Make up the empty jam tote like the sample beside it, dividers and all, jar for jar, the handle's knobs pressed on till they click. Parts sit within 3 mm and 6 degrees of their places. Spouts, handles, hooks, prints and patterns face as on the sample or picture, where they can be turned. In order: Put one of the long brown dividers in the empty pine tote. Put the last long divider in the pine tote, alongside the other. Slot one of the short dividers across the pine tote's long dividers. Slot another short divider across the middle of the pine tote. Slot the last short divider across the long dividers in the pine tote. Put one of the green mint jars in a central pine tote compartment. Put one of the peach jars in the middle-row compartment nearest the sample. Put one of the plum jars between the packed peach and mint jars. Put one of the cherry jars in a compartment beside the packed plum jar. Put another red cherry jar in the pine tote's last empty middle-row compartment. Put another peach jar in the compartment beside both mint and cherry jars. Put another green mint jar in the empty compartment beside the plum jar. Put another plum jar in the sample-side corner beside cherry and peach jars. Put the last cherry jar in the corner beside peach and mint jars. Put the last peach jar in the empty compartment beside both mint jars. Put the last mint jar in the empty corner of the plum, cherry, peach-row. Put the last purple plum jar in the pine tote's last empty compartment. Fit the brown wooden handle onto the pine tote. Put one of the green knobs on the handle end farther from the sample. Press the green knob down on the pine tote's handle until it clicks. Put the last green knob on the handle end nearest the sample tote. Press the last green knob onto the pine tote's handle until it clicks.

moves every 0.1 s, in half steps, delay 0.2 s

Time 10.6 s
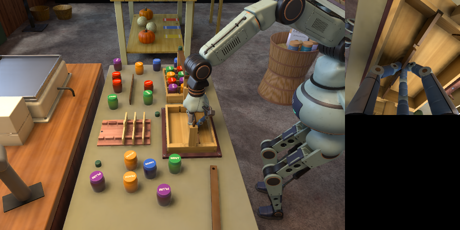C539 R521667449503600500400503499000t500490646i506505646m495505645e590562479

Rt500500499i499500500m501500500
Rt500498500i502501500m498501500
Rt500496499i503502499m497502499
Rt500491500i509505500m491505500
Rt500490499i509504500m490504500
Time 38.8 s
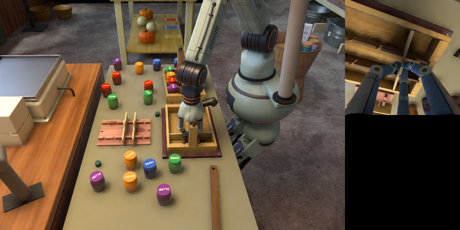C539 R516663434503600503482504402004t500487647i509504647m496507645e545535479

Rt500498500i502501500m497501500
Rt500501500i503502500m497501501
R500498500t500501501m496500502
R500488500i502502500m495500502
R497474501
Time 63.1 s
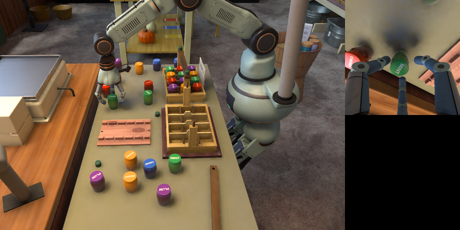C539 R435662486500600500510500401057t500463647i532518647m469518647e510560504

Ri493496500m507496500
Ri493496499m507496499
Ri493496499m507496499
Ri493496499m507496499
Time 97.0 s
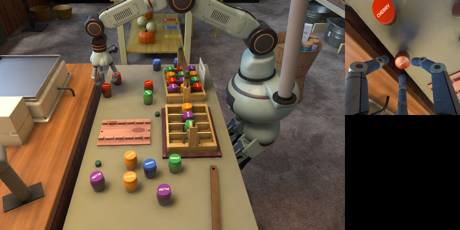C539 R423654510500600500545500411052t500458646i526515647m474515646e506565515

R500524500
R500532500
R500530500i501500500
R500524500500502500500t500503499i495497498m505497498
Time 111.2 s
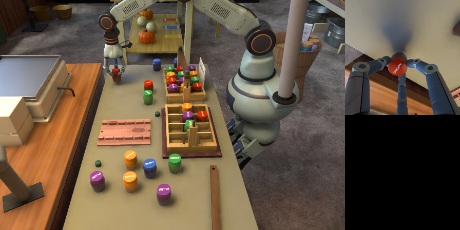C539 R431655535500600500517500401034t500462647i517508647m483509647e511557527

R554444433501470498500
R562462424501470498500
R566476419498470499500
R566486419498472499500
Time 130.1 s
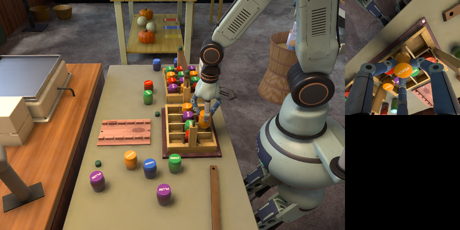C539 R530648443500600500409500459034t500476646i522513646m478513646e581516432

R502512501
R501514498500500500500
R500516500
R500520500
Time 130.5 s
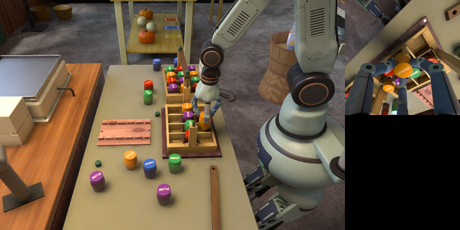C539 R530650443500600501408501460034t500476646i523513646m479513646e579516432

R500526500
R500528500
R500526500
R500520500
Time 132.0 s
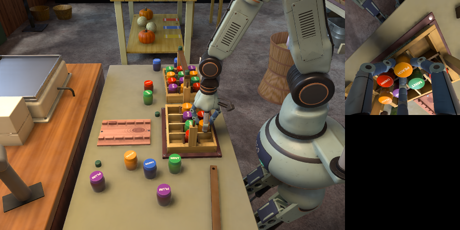C539 R530659443500600500409500460039t500474646i525514646m477514646e570520434

Ri502501500
hold
R500494500
R500482500
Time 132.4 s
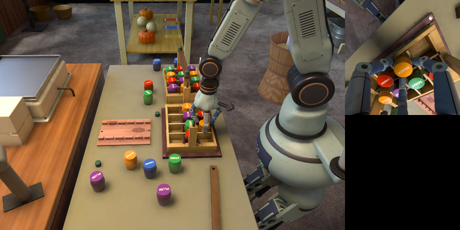C539 R530659443500600500409500459049t500468646i529516646m472516646e570520434

R499462502
R496440507500504500500
R482426517500508500500
R464428533500510500500
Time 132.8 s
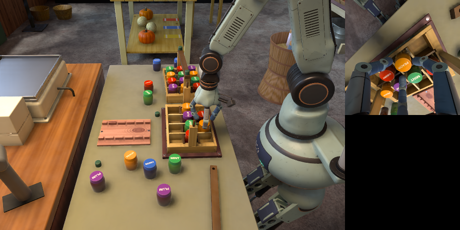C539 R529653443500600500408500460050t500467646i529516646m471517646e574518433

R445438550500512500500
R436456561500512500500
R430474566500512500500
R426484568500512500500
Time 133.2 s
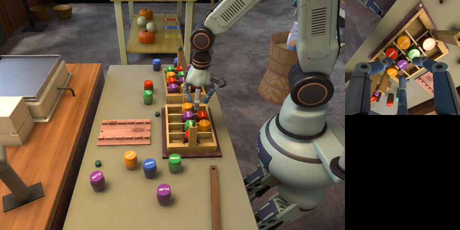C539 R520639451500600500405500467050t500467646i529516646m471517646e582516432

R425492570500512500500
R426496568502512501500
R426500568502512501500
R428504570502512501500
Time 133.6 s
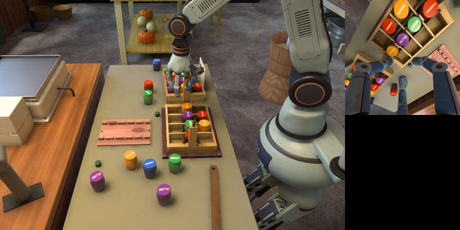C539 R504635466500600499403500476050t500467646i529516646m471517646e570520438

R428508570502512501500
R427514567502512501500
R428526565501514503500
R432540563499512502500
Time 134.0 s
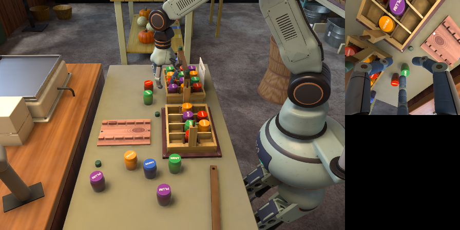C539 R488636482500600500401500485050t500467646i529516646m471517646e557528447

R443552553500512500500
R460562538502512501500
R477558521501510503500
R490544508501508503500
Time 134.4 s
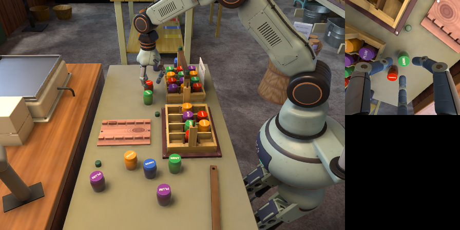C539 R475646494501600499400501495050t500467646i529516646m471517646e543542457

R496526502502506501500
R500512500
hold
hold
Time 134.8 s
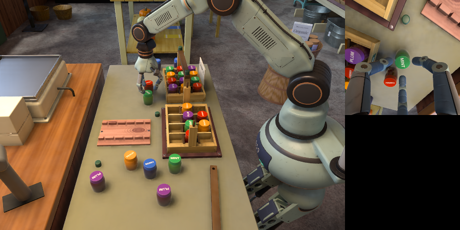C539 R472654496500600500400500500050t500467646i529516646m471517646e538548460

hold
R500512500
R500524500
R500530500
R498528499
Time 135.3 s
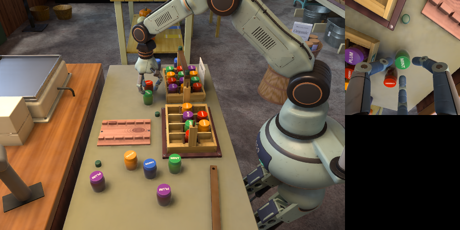C539 R472655496500600500400500500050t500467646i529516646m471517646e538549460

R500524500
R500516500
R500506500
hold
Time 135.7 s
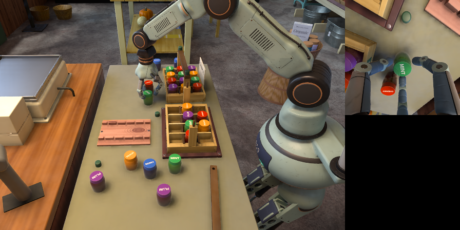C539 R472661496500600500400500500050t500467646i529516646m471517646e536552461

hold
R500500500t500505500i496498500m504498500
hold
Ri496498500
Rt500504500i496498500m504498500
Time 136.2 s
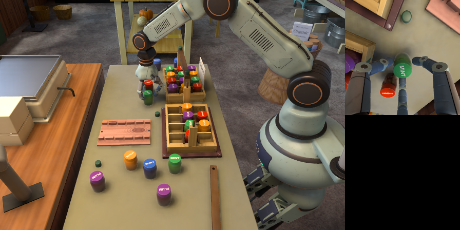C539 R472662496500600500400500500048t500468646i528516646m472516646e536552461

Rt500504500i496498500m504498500
Rt500505500i496498500
Rt500503499i496498499m504497499
Rt500510496i486492494m513492494
Rt500517492i478487488m522487488
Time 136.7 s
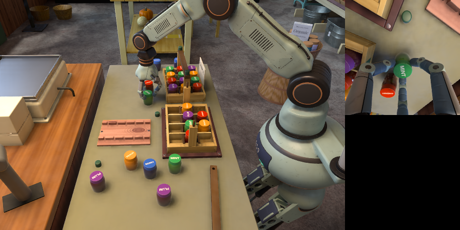C539 R472662496500600500400500500038t500474647i523513647m476514647e536552461

Rt500519491i477486487m524486487
R500492500499504502500
R500480500499508502500
R502462497500514500500t500517492m522486488
R507444490501518498500i477488488
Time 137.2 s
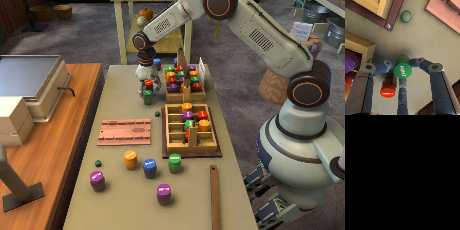C539 R472662496499600499400499501034t500476646i522512646m478513646e536552461

R519434474500522500500
R531434456500524500500
R543446439500524500500
R549466429498524499500
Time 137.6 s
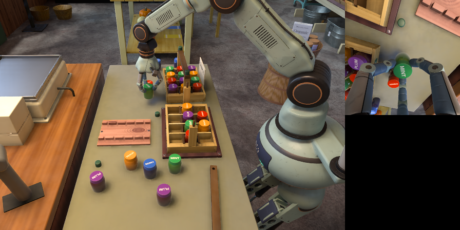C539 R474651494499600500401499515034t500476646i522513646m478513646e541545457

R551482426498524499500
R554492423498524499500
R554498423498522499500
R554504423498522499500
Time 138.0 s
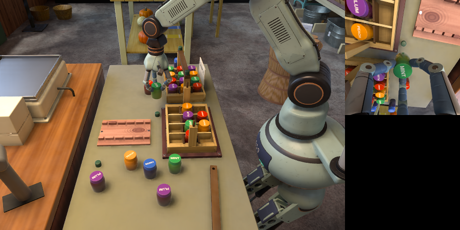C539 R485643479499600500405499533034t500476646i522513646m478513646e551532448

R550510428498522499500
R546516434498524499500
R534522453499520497500
R520524473500516500500
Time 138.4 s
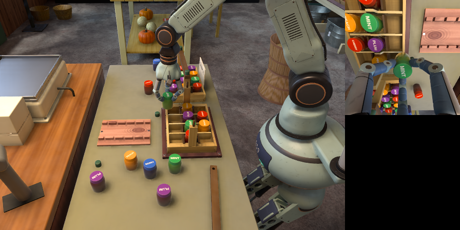C539 R496644462499600500413499548034t500476646i522513646m478513646e560525440

R508518488500510500500
hold
R500502500498500499500
hold
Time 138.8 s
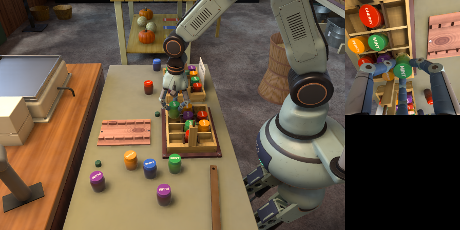C539 R501648455499600500419499559034t500476646i522513646m478513646e561524438

hold
R500502500
R500506500
R500512500
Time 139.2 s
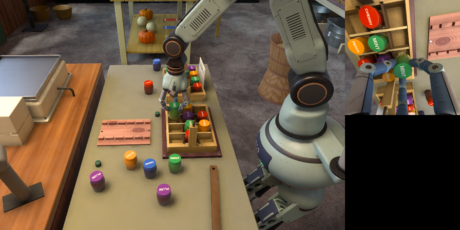C539 R501649455500600499419500559034t500476646i522513646m478513646e561524438

R500514500
R500516500
R503518499
R500522500
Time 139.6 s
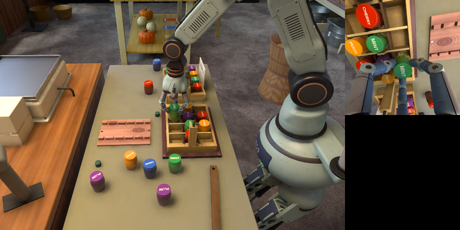C539 R501651455500600499419500559034t500476646i522513646m478513646e559525438

R500526500
R500526500
R500524500
R500516500
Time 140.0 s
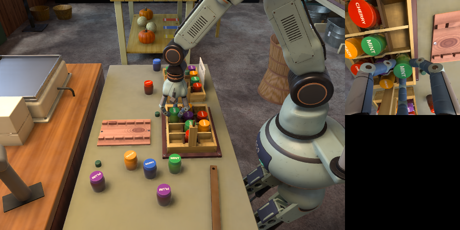C539 R501656455500600499419500559034t500476646i522513646m478513646e556527439

R500508500i477487487m523487487
R500504500
hold
hold
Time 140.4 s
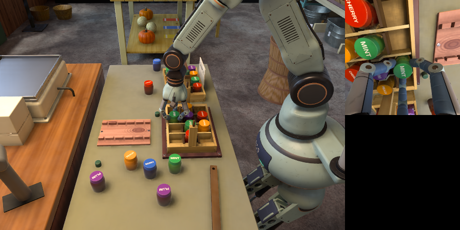C539 R501660455500600499419500559034t500476646i522513646m478513646e554529440

hold
Rt500509497i488493495m512493495
Rt500501500i499500500m501500500
Rt500498500i502501500m498501500
Rt500496500i503502500m497502500
Rt500494500i504503500m495502500
Rt500494500i504503500m495502500
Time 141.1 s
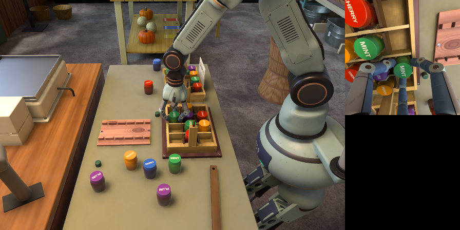C539 R501660455500600499419500559039t500473646i524514646m476515646e553529440

Ri503502500m497501500
hold
R500494500
R500482500
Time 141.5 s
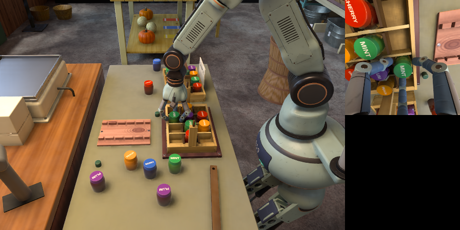C539 R501660455500600499419500559049t500467646i528516646m472517646e554529440

R494466491502498501500
R480452475502494501500
R462454456500488500500
R447468436498482499500
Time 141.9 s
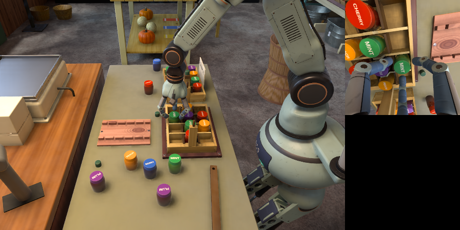C539 R500655454499600500418499558050t500467646i528516646m472517646e556527439

R437482425500480500500
R433490420500480500500
R435496421500480500500
R433498420499478502500
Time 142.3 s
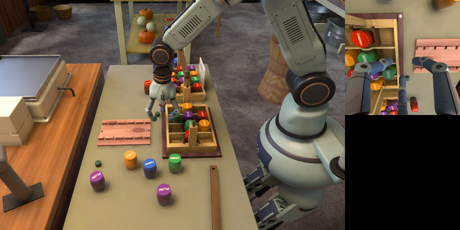C539 R488648439499600500412499547050t500467646i528516646m472517646e555528434

R433500420497478501500
R433500420497480501500
R433502420499480502500
R435502421499480502500
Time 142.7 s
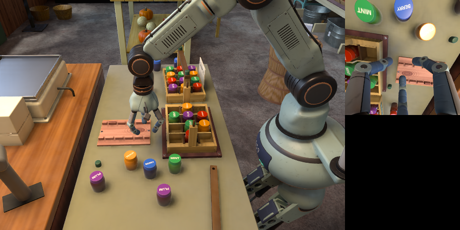C539 R474648422500600500405500532050t500467646i528516646m472517646e546534427

R435500421499480502500
R435502421499480502500
R435506421500478500500
R435508421500478500500
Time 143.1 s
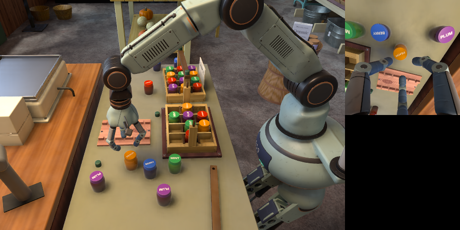C539 R459648404500600500401500517050t500467646i528516646m472517646e537544420

R439512426499480502500
R443518434499480502500
R457522450499482502500
R474524471499486502500
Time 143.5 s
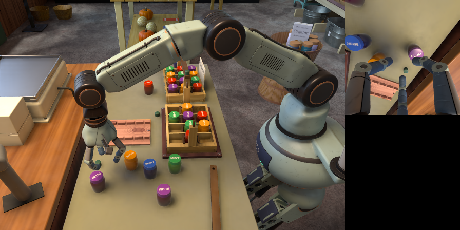C539 R446650387500600500400500501050t500467646i528516646m472517646e527560411

R487516487499492502500
hold
R500500500499500502500
R500500500
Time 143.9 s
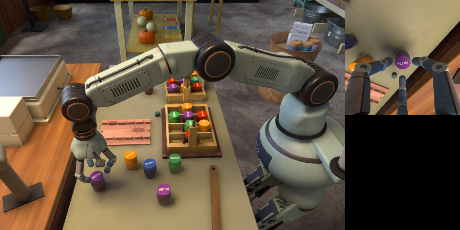C539 R440654382500600500400500492050t500467646i528516646m472517646e522572406

hold
R500506500
R500518500500498500500
R500528500
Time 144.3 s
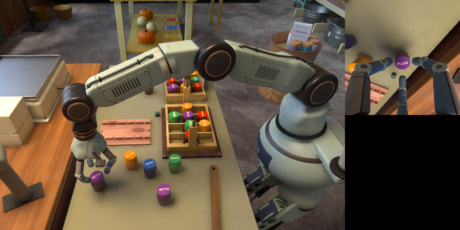C539 R440655382500600499400499492050t500467646i528516646m472517646e522572406

R498530499
R498526499
R500520500
R502512501
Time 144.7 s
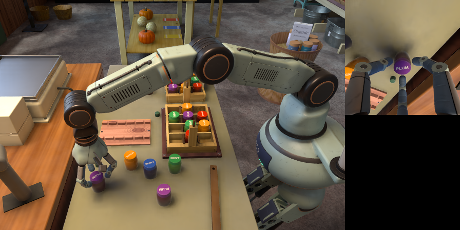C539 R440660381500600499400500491050t500467646i528516646m472517646e521574406

hold
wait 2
Rt500504500i496498500m504498500
hold
Rt500504500i496498500
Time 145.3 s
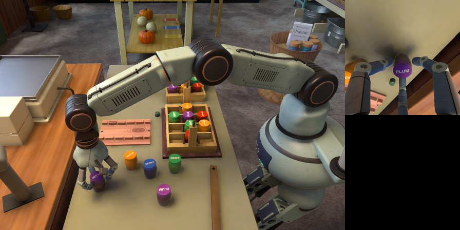C539 R441662382500600499400500491050t500467646i528516646m472517646e521575406

Rt500504500i496497500m504498500
Rt500504500i496497500m504498500
Rt500504500i496498500m504498500
Rt500503499i496498499m504498499
